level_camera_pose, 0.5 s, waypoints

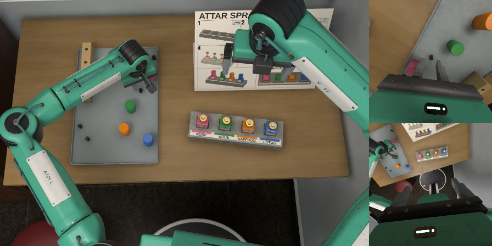R 146 782 376, 0 100 0, 99 1 -11, 110. L -149 1283 564, 0 100 -1, -92 0 -40, 30. Base. Camera 1344, 0 95 32, 100 0 0
R537696344500600500599501489110 L463821391500600499408500460030 B500500500

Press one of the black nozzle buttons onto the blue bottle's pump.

R537696344499600500599501489110 L462825392500600500408500460030
